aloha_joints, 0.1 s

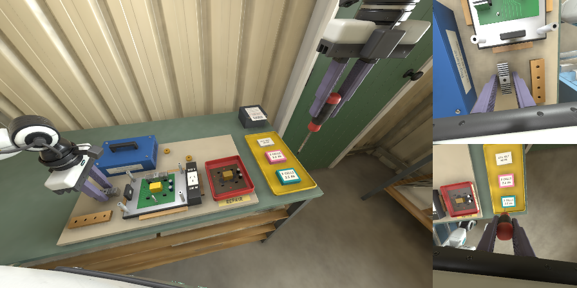R joints 118 35 -93 82 -69 106 -136, 485 -202 309, 0 0 -100, 8 -100 0, 29. L joints 77 92 -87 123 -95 81 -39, 323 410 45, 0 -1 -100, -94 -33 0, 34. Torso joints 376. Base. Head 8 45. Camera 150 11 498, 70 10 -71, 14 -99 0
[1.352, 1.600, -1.526, 2.150, -1.656, 1.419, -0.675, 0.26, 2.068, 0.617, -1.626, 1.426, -1.197, 1.858, -2.372, 0.22, 0.376, 0.000, 0.000, 0.000, 0.138, 0.787]

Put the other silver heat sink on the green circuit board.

[1.354, 1.598, -1.524, 2.152, -1.654, 1.422, -0.671, 0.00, 2.068, 0.617, -1.625, 1.425, -1.196, 1.858, -2.372, 0.00, 0.376, 0.000, 0.000, 0.000, 0.139, 0.787]
